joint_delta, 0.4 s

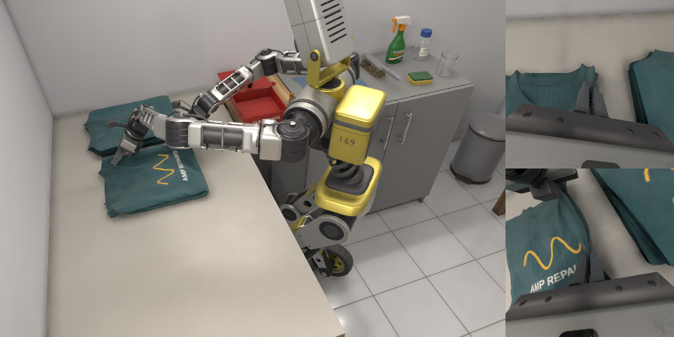R joints 79 6 -97 79 55 -43 -126, 534 140 826, 46 51 -73, 60 -78 -17, 5. L joints 91 22 -117 56 62 -66 -100, 669 299 827, 45 48 -76, 57 -80 -17, 5. Torso joints 337. Base. Camera -251 988 1748, 35 -65 -68, -88 -47 -1

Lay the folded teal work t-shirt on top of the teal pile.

R509503505503513494493495 L509508503514496499501495
